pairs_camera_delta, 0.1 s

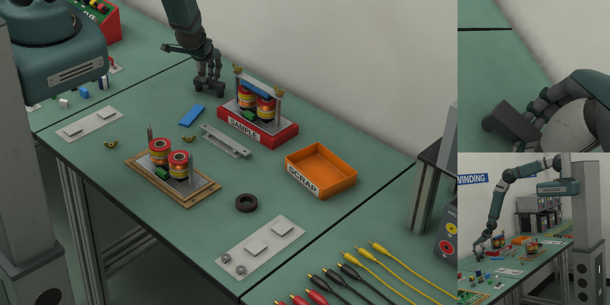R -55 -202 2006, 2 79 62, 46 -55 69, 21, tips 15 28 124, 24 64 126, 7 64 125. Base. Camera 1136, -1 -78 -62

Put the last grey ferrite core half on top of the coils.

position x=+0 y=+0 z=+0 grip=-17 thumb thumb_x=+2 thumb_y=+23 thumb_z=-8 index index_x=-2 index_y=-14 index_z=-4 middle middle_x=-1 middle_y=-11 middle_z=-5 | base forward=+0 left=+0 turn_left=+0.0
